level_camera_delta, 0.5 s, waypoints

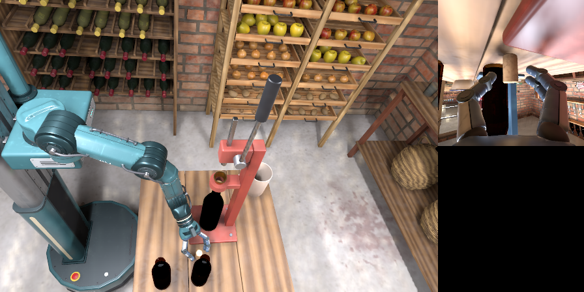R 65 1054 323, 43 67 -60, 81 1 59, 46, tips 0 -31 123, 10 30 123, -10 30 123. Camera 1091, 10 78 61, 99 -13 0

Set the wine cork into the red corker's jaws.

R500502500500500500491t500505499i500495500m500495500
